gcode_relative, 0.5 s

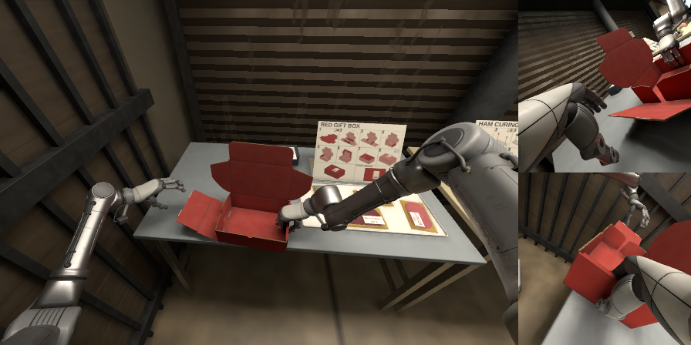R 587 -64 30, 1 7 -100, 8 99 7, 4, tips 17 39 134, 25 59 135, 7 59 135, -11 59 131. L 643 399 116, 37 -37 -85, -61 59 -52, 82, tips 11 -2 134, 25 -100 135, 6 -102 135, -11 -101 131. Base. Head 5 41. Camera 141 9 728, 75 6 -66, 8 -100 0

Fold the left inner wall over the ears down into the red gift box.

T1 G91 G1 X0.0 Y0.0 Z0.0 A0.0 B0.0 C0.0 S0.4
T1 M100 (thumb) 0.0 -1.1 0.0
T1 M100 (index) 0.8 0.0 0.2
T1 M100 (middle) -0.1 -0.7 -1.2
T2 G91 G1 X4.4 Y-10.8 Z-48.7 A-0.6 B-0.7 C-1.2 S80.6
T2 M100 (thumb) -0.4 -0.7 0.3
T2 M100 (index) 0.0 2.2 0.5
